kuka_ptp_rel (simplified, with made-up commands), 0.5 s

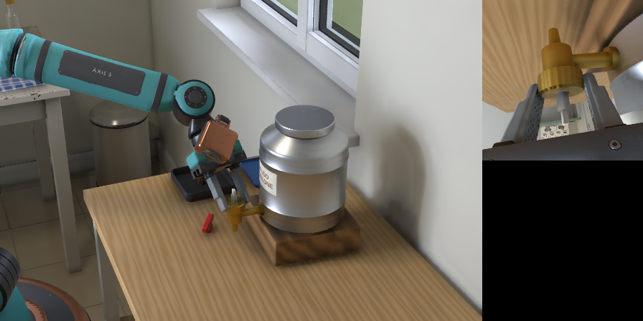R joints 0 -6 112 -44 53 74, 677 -128 964, 41 -56 -72, 80 60 -1, 42. Camera 767 -1520 1843, -5 87 -49, 100 5 -1

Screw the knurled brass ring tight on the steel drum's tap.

PTP_REL {A1 1.85, A2 -2.35, A3 2.29, A4 2.73, A5 -8.18, A6 -10.14}
GRIP(60.0)
